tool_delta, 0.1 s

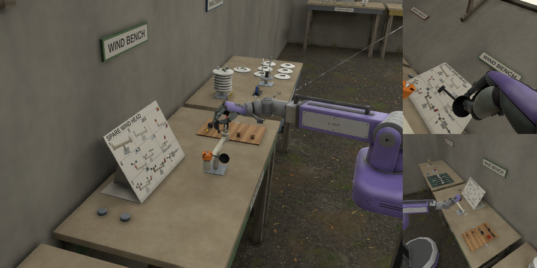R 81 702 1558, -71 70 -3, -70 -71 -8, 0, tips 16 43 121, 23 59 122, 4 50 122, -8 29 64, -17 31 56. Base. Camera 938, 1 44 90, 100 -2 0

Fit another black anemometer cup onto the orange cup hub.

R539524532499505495500t499515493i499494498m501491495r500500499l500500500 B500500500
